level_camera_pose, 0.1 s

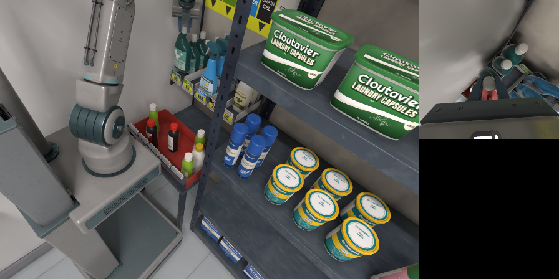R -53 435 1034, -4 95 32, 100 1 10, 27. Base. Camera 1000, 11 75 66, 99 -14 0
R487609509496595532600501510027 B500500500

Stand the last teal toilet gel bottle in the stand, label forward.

R487610509496594533600501510017
